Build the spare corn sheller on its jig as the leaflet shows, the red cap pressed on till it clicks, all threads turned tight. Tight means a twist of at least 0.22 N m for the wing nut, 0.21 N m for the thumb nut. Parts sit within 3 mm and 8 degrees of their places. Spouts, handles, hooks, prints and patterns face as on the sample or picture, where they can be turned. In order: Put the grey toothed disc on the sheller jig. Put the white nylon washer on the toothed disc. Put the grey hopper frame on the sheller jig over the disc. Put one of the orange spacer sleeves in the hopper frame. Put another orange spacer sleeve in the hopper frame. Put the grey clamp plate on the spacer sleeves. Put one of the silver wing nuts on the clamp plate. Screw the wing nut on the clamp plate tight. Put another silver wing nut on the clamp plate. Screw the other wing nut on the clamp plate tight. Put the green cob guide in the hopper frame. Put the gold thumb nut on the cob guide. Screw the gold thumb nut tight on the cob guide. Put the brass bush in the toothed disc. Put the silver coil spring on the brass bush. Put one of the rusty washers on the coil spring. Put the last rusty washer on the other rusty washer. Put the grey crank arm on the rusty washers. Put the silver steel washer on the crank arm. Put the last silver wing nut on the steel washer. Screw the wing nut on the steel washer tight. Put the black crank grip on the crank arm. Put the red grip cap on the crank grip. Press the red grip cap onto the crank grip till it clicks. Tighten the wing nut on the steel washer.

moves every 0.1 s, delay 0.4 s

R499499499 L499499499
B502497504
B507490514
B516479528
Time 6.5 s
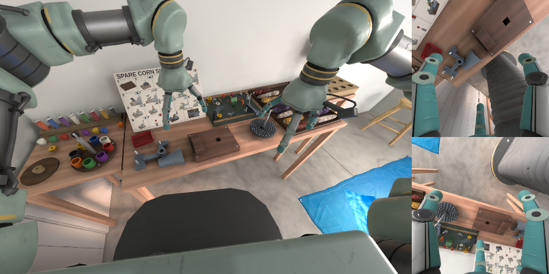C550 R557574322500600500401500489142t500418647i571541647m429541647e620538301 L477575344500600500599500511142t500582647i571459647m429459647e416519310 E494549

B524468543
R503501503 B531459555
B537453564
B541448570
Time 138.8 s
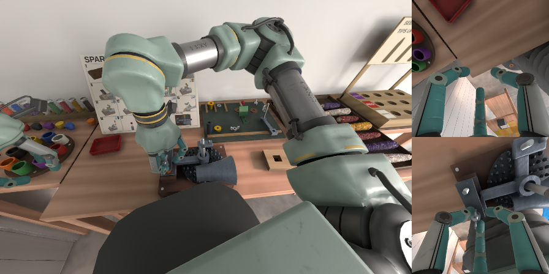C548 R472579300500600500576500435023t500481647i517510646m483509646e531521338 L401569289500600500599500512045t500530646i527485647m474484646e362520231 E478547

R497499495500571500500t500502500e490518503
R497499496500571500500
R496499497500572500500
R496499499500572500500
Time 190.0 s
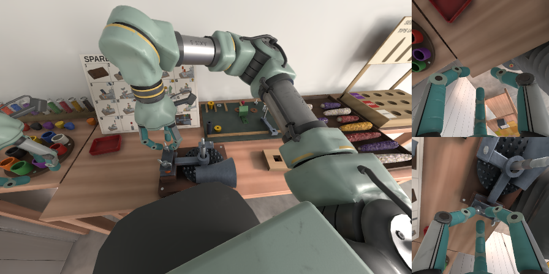C548 R469574312500600500510500401022t500481646i516509646m483510646e531529340 L401569289500600500599500512045t500530646i527485647m474484646e362520231 E478547

R501499500500429500500
R501499500500429500500
R502499500500429500500
R502498500500429500500
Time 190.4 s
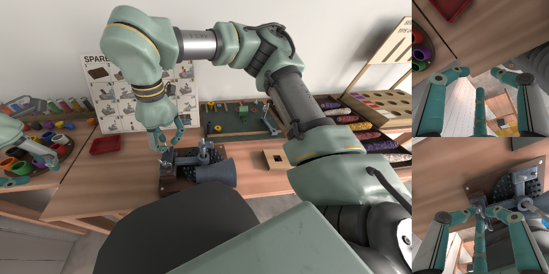C548 R469574313501600500580500440022t500481646i516509646m483510646e533524339 L401569289500600500599500512045t500530646i527485647m474484646e362520231 E478547

R502499501500429500500
R502499501500429500500
R502499502500429500500e503496498
R501499502500429500500
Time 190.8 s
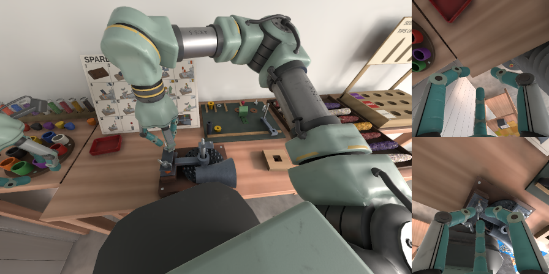C548 R469574313500600500598499518022t500481646i516509646m483510646e534520338 L401569289500600500599500512045t500530646i527485647m474484646e362520231 E478547

R501499502500429500500
R500498503500429500500
R500498503500428500500
R499499503500429500500
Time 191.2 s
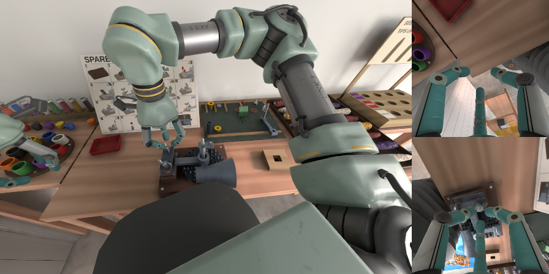C548 R469574313500600500562500578022t500481646i516509646m483510646e535517337 L401569289500600500599500512045t500530646i527485647m474484646e362520231 E478547

R498501502500429500500
R497505501500433500500
R498510500500451500500
R499514500500477500500
